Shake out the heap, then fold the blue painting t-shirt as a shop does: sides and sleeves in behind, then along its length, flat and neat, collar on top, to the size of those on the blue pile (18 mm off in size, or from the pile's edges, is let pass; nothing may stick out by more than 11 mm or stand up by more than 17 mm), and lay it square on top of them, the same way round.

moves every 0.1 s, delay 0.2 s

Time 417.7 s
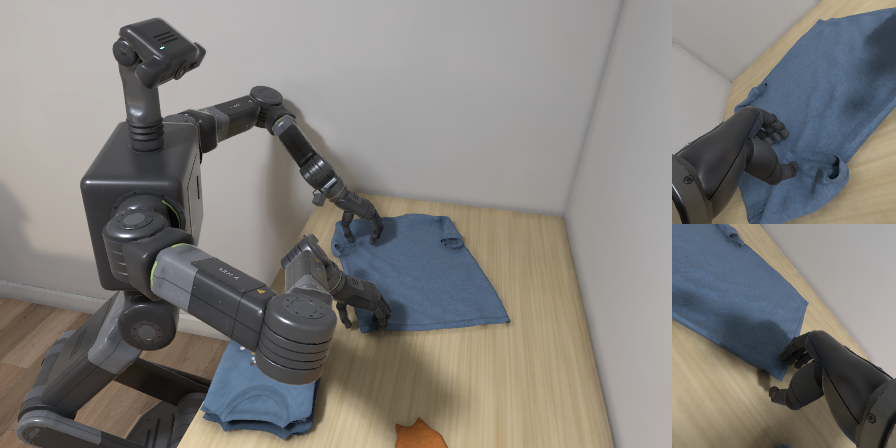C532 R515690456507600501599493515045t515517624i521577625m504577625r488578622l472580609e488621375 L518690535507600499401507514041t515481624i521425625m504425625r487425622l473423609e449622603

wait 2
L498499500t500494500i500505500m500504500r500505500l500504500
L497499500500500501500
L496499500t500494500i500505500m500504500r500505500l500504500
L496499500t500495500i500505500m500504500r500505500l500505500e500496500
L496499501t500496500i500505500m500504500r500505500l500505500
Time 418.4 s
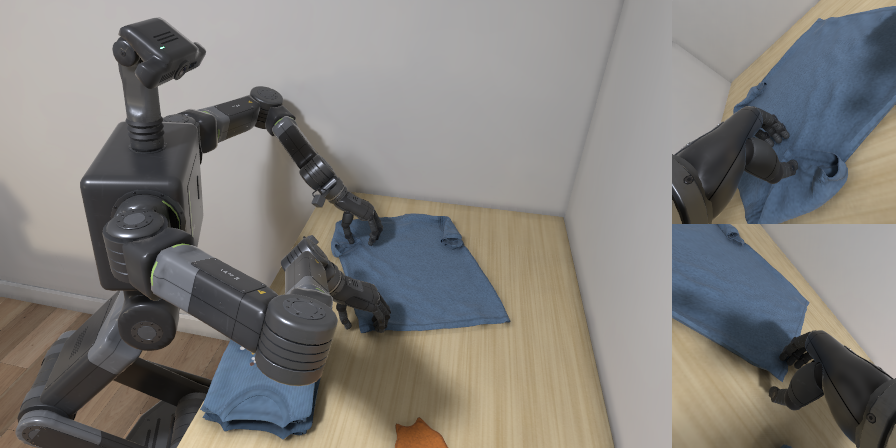C532 R515690456507600501599493515045t515517624i521577625m504577625r488578622l472580609e488621375 L517691535507600499401507514034t515477625i521429625m504428625r487428622l473426609e449622603

L496499501500500501500t500496500i500505500m500504500r500505500l500505500
L496499500t500496500i500505500m500504500r500505500l500505500
L496499500t500496500i500505500m500504500r500505500l500505500
L496499500t500496500i500505500m500504500r500505500l500505500
L495499500500500501500t500495500i500505500m500504500r500505500l500505500
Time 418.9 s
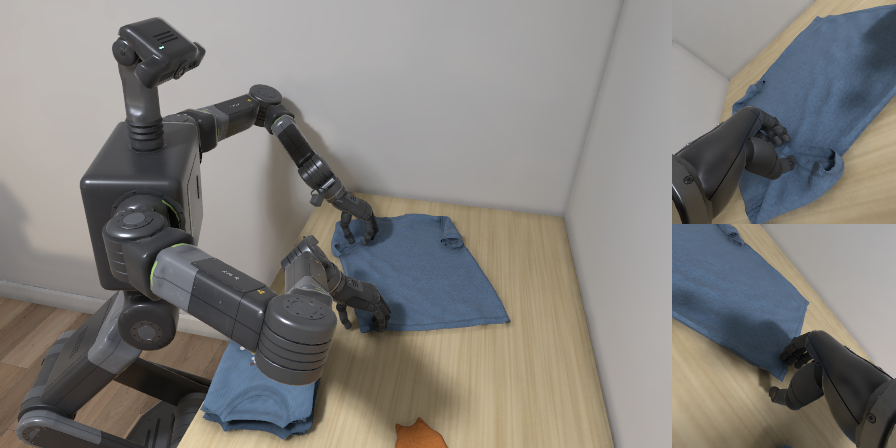C532 R515690456507600501599493515045t515517624i521577625m504577625r488578622l472580609e488621375 L515691535505600499401505514019t515470625i521437625m504434625r487437622l472434609e448621604

L495499500t500495500i500505500m500504500r500505500l500505500
L496499500t500495500i500506500m500504500r500506500l500505500
L496499501500500501500t500495500i500506500m500505500r500506500l500506500
L496499501t499495500i500506500m500505500r500506500l500506500
L497499500t499495500i500506499m500505500r500506500l500506500
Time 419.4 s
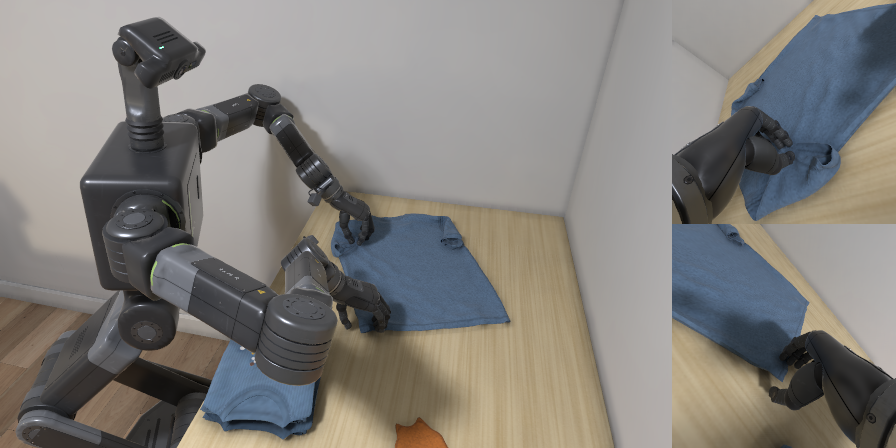C532 R515690456507600501599493515045t515517624i521577625m504577625r488578622l472580609e488621375 L514691535504600499401504514006t516464625i521444626m504440625r487444622l472441609e447621604

Lt500493499i500507498m500505500r500505500l500506500
Lt500492499m500505500
Lt501495499i499503499m500505500
Lt501497499m500506499
Lt502489497i499505498m500503498
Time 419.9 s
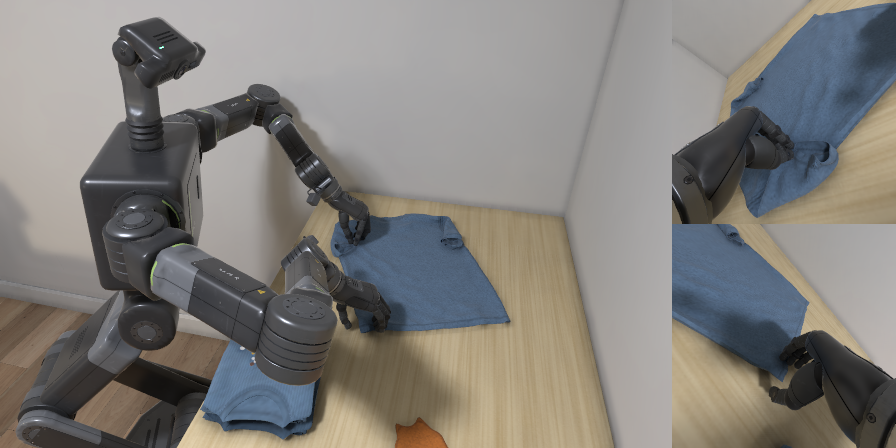C532 R515690456507600501599493515045t515517624i521577625m504577625r488578622l472580609e488621375 L513691535503600499401503514000t514461626i522449626m504447626r487453622l472451610e447621604

Lt503474490i499513495m500506496
Lt505462481i498520491m501509494
Lt505461478i497520490m501512493
hold
Li497520490
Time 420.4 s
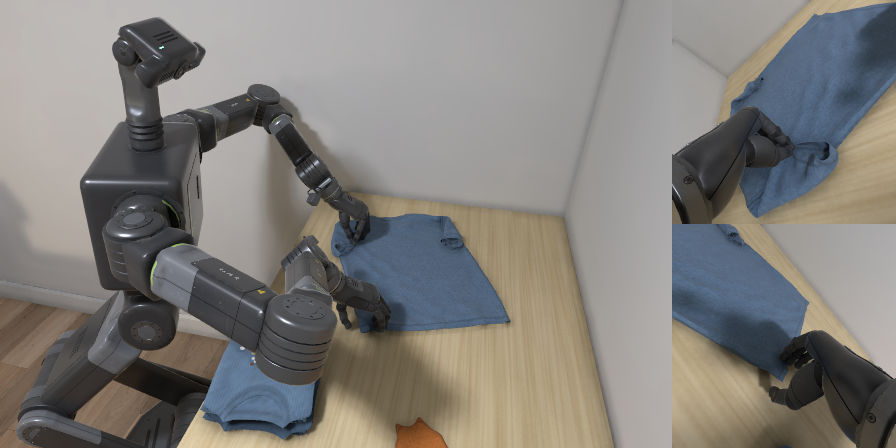C532 R515690456507600501599493515045t515517624i521577625m504577625r488578622l472580609e488621375 L513691535503600499401503514000t514456625i522452625m504447626r487453622l472451609e447621604

Lm503513494
Lt507464480
hold
R500500500
R500501500
R499503500
R499503499
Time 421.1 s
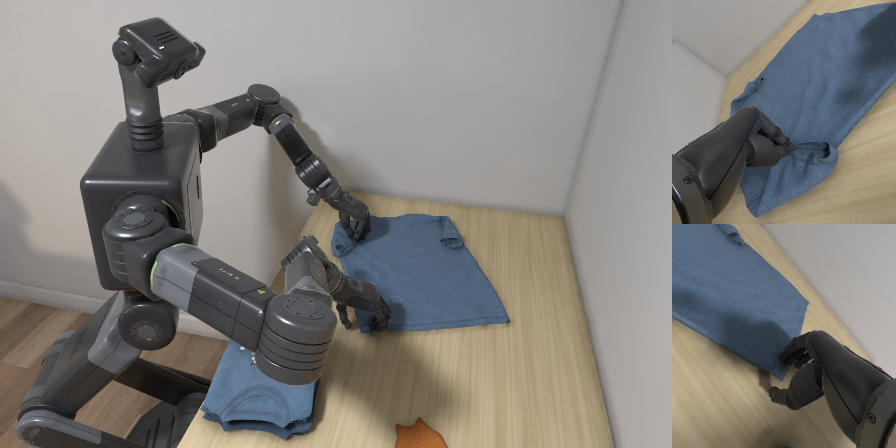C532 R515691456507600501599493515045t515517624i521577625m504577625r488578622l472580609e488621375 L513691535503600499401503514000t513453624i521452625m502445627r487453622l472451609e447621604

R499503499
R500502499 Lm503515492
R499503500
hold
hold
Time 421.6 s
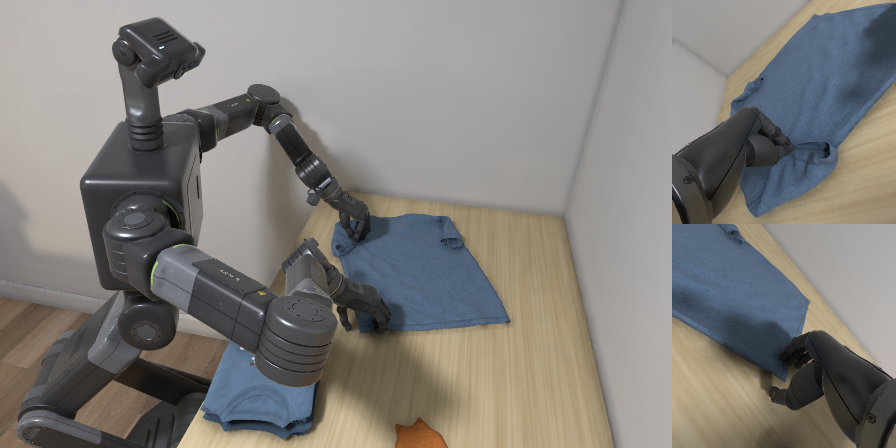C532 R515692456507600501599493515045t515517624i521577625m504577625r488578622l472580609e488622375 L513691535503600499401503514000t513452623i521452625m503445627r487453622l472451609e447621604

hold
hold
Rt501503500i500498500m500498500r500497500l500498500
R501502499t501505500i500496500m500495500r500495500l500496500
R502502499i500496500r500495500
R503502500i500496500m500496500r500495500l500496500
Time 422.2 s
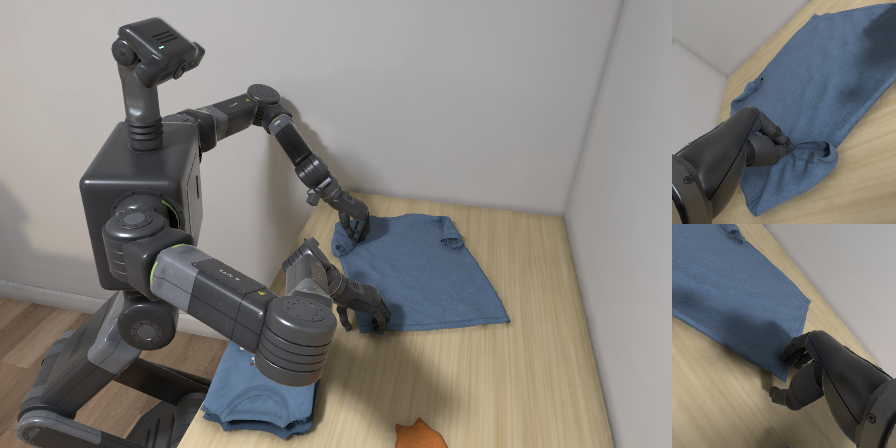C532 R515692456506600501599494515043t514517624i521576625m504576625r488576622l472579609e488622375 L513691535503600499401503514000t514452624i522452625m506445627r487453622l472451609e447621604

R504502500t500505500i500496500m500496500r500495500l500496500
R504502500i500496500m500496500r500495500l500496500
R504501499t501500500i500496500m500496500r500495500l500495500
R504501499i500496500m500496500r500495500l500495500
R504502500i500496500m500496500r500495500l500495500
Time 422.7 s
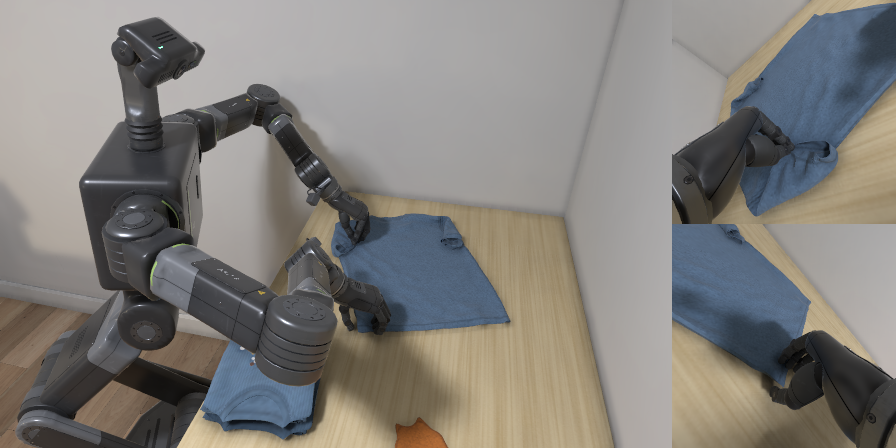C532 R516692456506600501599494515036t514518624i521569625m504569625r488568622l472572609e488622375 L513691535503600499401503514000t514452624i522452625m506445627r487453622l472451609e447621604

R504502500t500502500i500496500m500496500r500495500l500494500
R504501500t500503500i500496500m500496500r500495500l501494500
R504501500i500496500m500496500r500494500l501494500
R504501500i500496500m500496500r500494500l500494500
R503501499i500496500m500495500r500494500l500494500
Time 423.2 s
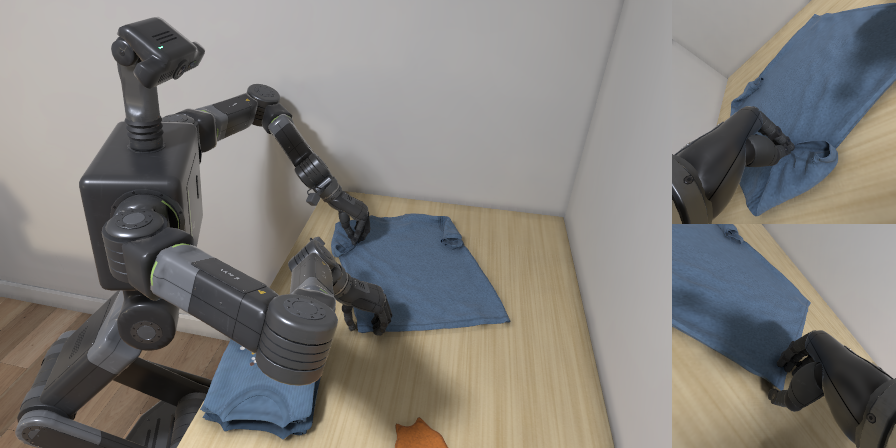C532 R518692457506600501599494515033t515514624i521562625m504562625r488559622l473562610e489622376 L513691535503600499401503514000t514452624i522452625m506445627r487453622l472451609e447621604

R503502499i500496500m500495500r500494500l500494500
R503502499i500496500m500495500r500494500l500494500
R503502500i500495500m500495500r500494500l500494500
Ri500495500m500495500l500495500
R502502499i500495500m500495500
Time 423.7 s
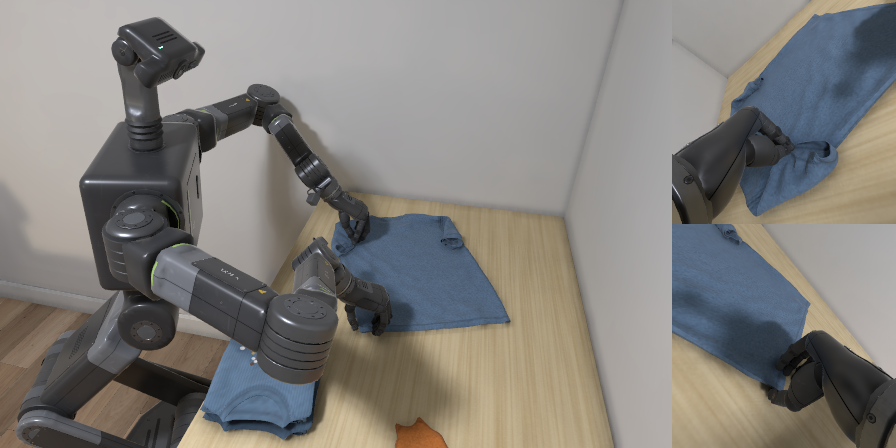C532 R520692457506600501599494515027t515513624i521556625m504554625r487549622l472552610e489622376 L513691535503600499401503514000t514452624i522452625m506445627r487453622l472451609e447621604

Ri500495500m500495500
Ri500495499m500495500
Rt501515499m500498499
Rt502531494i499490496m501495497
Rt504542487i498484492m501492495
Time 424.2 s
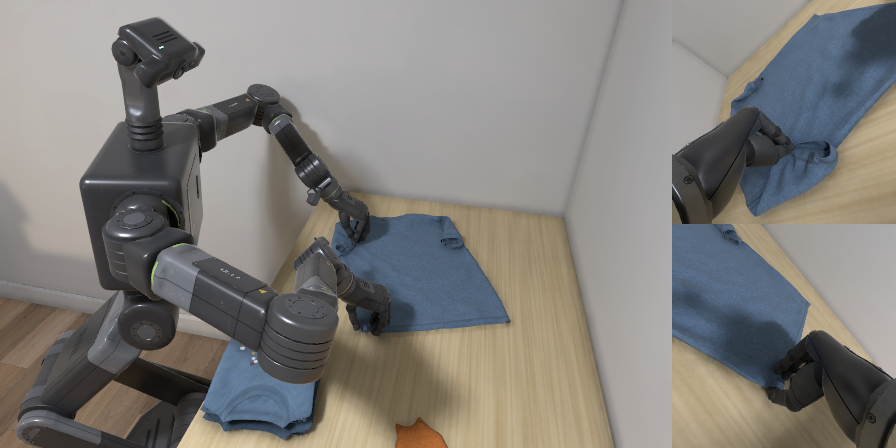C532 R520692457506600501599494515019t515514624i521548625m504547625r488547622l472549610e489622376 L513691535503600499401503514000t514452624i522452625m506445627r487453622l472451609e447621604

Rt504536485i497482491m501490495
hold
Rt504532486m501493496
Rt504533485i497482490
Rt504533485
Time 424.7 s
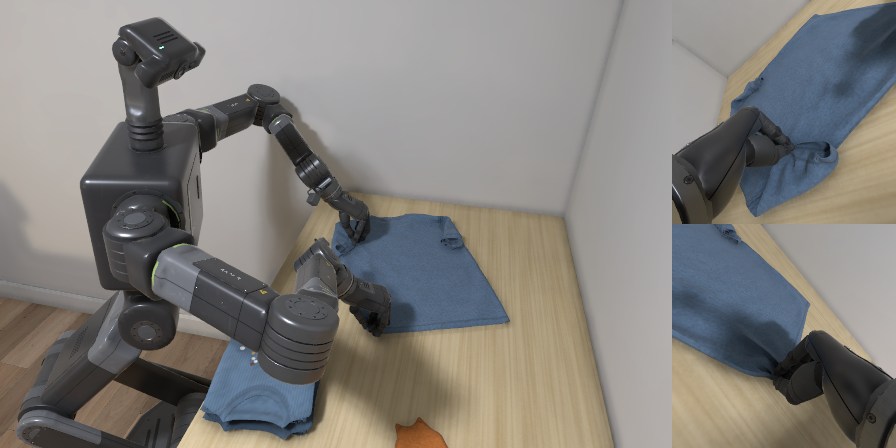C532 R520692457507600501599493515000t515534623i521546624m504544624r488547622l472549610e489622376 L513691535503600499401503514000t514452624i522452625m506445627r487453622l472451609e447621604

Rt504533485
hold
hold
Rt504532484
hold
Rt504532484
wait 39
R499498500500500501500 L499495501500499500500
R500495500499501502500 L498490502501497501500
R502492500499501503500 L497484503501495502500
R503490500499500503500 L497480503500495503500
R503490500500500504500 L497477506500493503500
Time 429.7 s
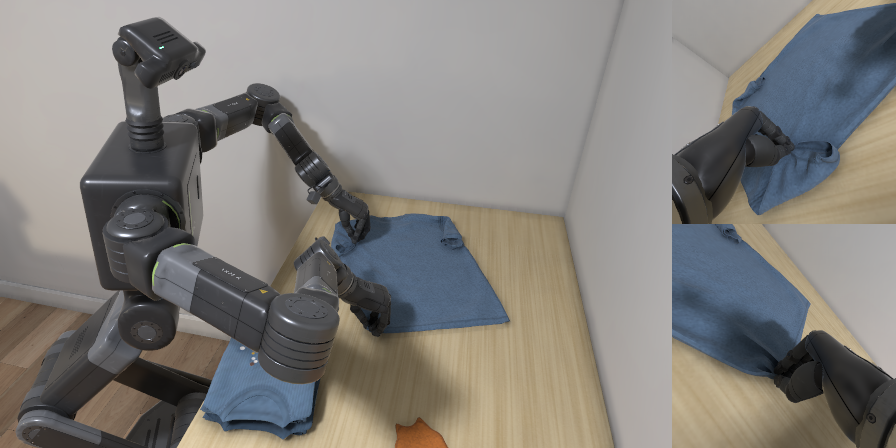C532 R520692457505600501599495515000t515536623i521547625m504545624r488547622l472549610e489622376 L513689536503600500401503512000t514452623i522452625m506445627r487453622l472451609e447620604

R503490500500500504500 L498475508500492504500
R504490500499500505500 L499474509500491505500
R505491500499500505500 L500475511500492505500e498485501
R505493500500500504500 L501478511501492504500
R504495500500500504500 L501480511501493504500
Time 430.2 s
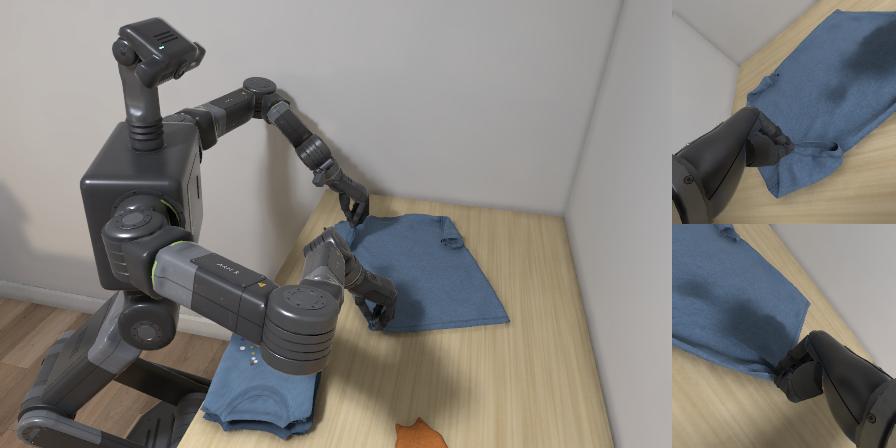C532 R522687457497600499599503515000t515536623i521547625m504545624r488547622l472549610e490617377 L511677540495600499400495498000t514452623i522452625m506444628r487453622l472451609e445613605

R503496500 L501484509500494503500
R502497500499500502500 L501488507500496503500
hold
hold
hold
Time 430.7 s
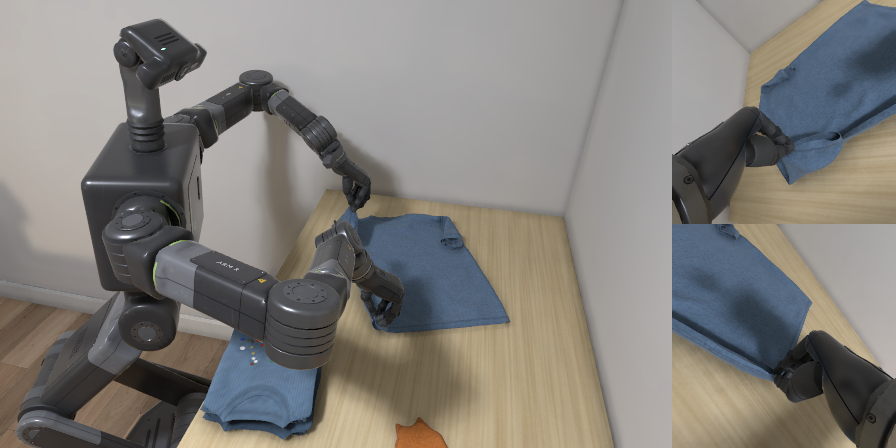C532 R524685457492600498599508515000t515536623i521547625m504545624r488547622l472549610e490616377 L512670545490600499401490489000t514452623i522452625m506444628r487453622l472451609e444610605

L499499500
hold
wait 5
R501498500500500501500 L500495501500499500500
R504497500500500502500 L502490502500498501500
R508495500500500503500e501493502 L506485503499496502500
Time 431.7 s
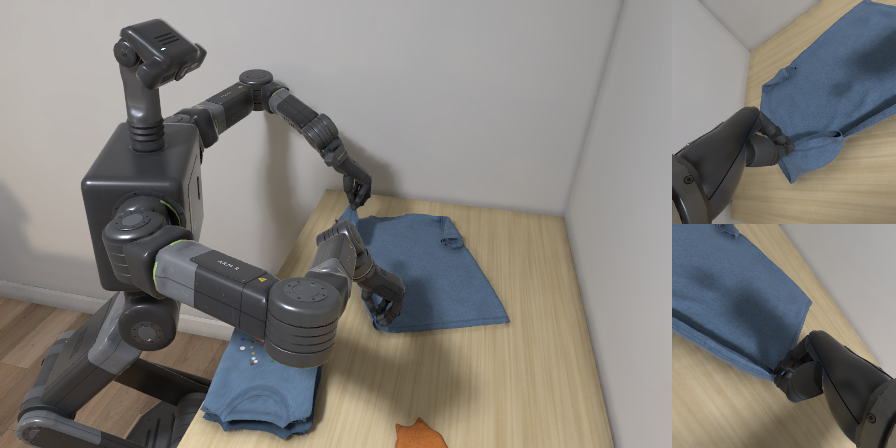C532 R524685457492600498599509514000t515536623i521547625m504545624r488547622l472549610e490616378 L512669545489599499401489489000t514452623i522452625m506444628r487453622l472451609e445610605

R510494500500500505500 L509483504499496503500
R511494500500500506500 L512485505500495503500
R511496500500500506500 L514489506500495504500
R512497501499500506500 L517493505499495504500
R511498501499500506500 L520498506499495505500
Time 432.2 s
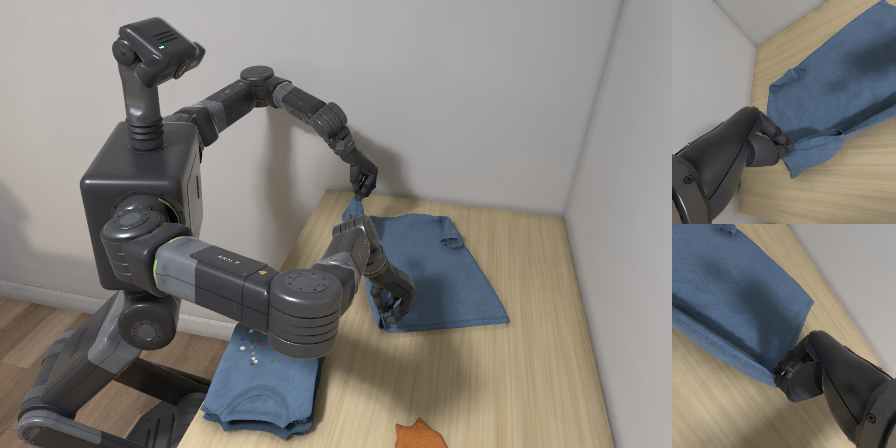C532 R529683457482598498597518514000t515536623i521547625m504545624r488547622l472549610e491614380 L517662547484599497403484481000t514452623i522452625m506444628r487453622l472451609e448606603

R510499501499500506500 L524504505499495506500
R510500500500500505500 L527507505499496506500
R510501500499500505500 L527508504498496505500
R510501500499500506500 L526509504498496505500e521502484
R509501501499500506500 L524512504499496505500e521502483
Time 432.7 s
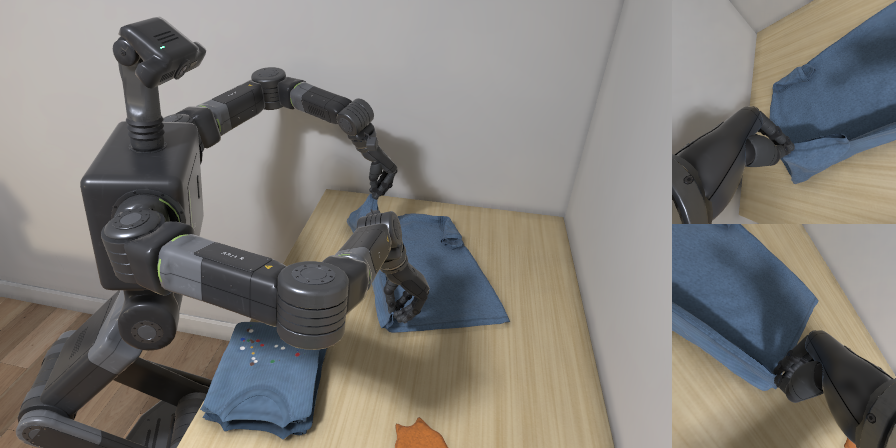C532 R534683458473596497595527514000t515536623i521547625m504545624r488547622l472549610e493613383 L528664550475597493407475475000t514452623i522452625m506444628r487453622l472451609e455607599

R508502501499500506500 L522514504499496504500e519505484
R507503501499500506500 L521517503499496504500e518509484
R507504501499500506500 L520519503499497504500e518510483
R507505500500500506500 L517521502499498504500
R506504501500500505500 L515519502499498504500
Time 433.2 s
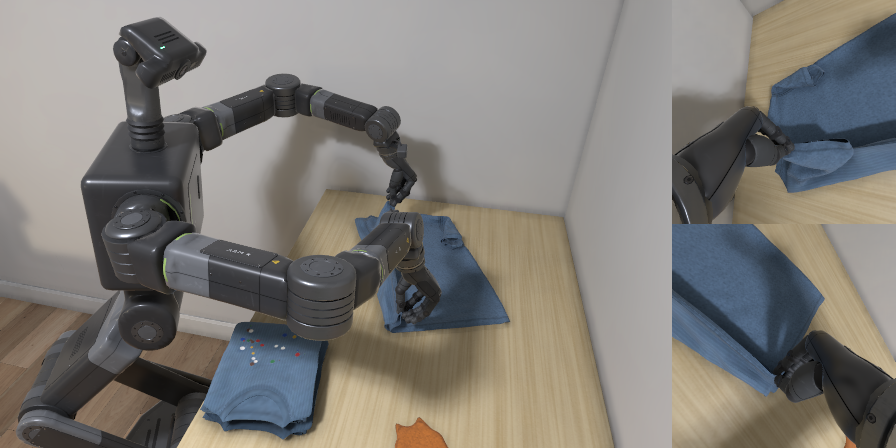C532 R539685458462592494591539513000t515536623i521548625m504545624r488547622l472549610e496615389 L541673552467594488412465469000t513452623i522452625m506444628r487453622l472451609e467610589

R505504500499500504500 L512518502499498503500
R504504501499500504500 L510517502499498502500
R503503500499500503500 L507514501499499502500
R501502500500500502500 L504509500
L501504500
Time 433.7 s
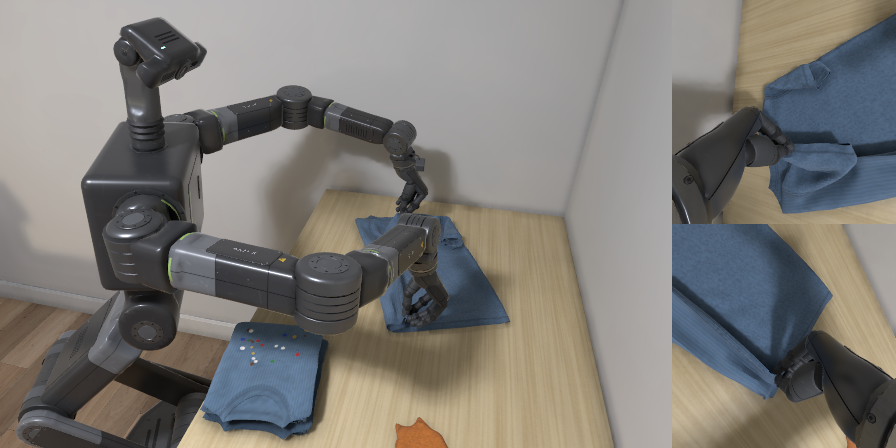C532 R541687459455589494588546513000t515536623i521548625m504545624r488547622l472549610e498617393 L547681553462591486415459467000t513452623i522452625m506444628r487453622l472451609e472615583

hold
R499498500500500500500
hold
hold
hold
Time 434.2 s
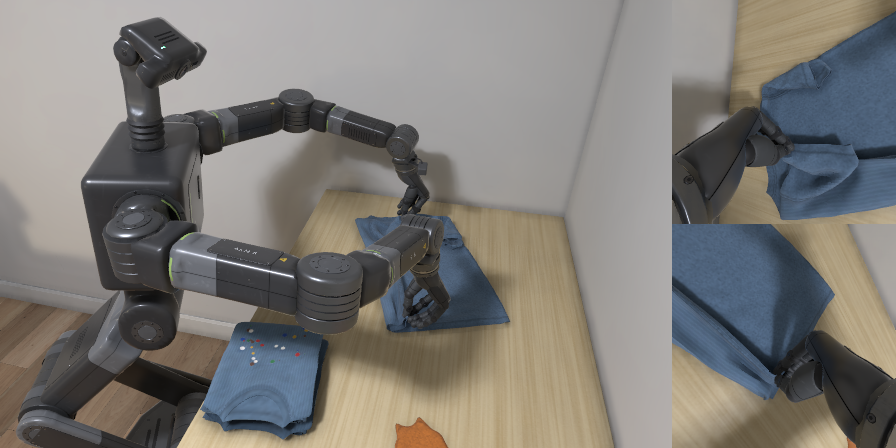C532 R542688459453588494587547513000t515537623i521548625m504545624r488547622l472549610e498617394 L548684553461591485415458467000t513452623i522452625m506444628r487453622l472451609e473617582

hold
R499499499
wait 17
R501499500 L500500499500500501500
R503500500 L501502499
R506500501500500501500 L503504500499500501500
R507501501499500502500 L504505500499500501500
R508500501 L504506500499500502500
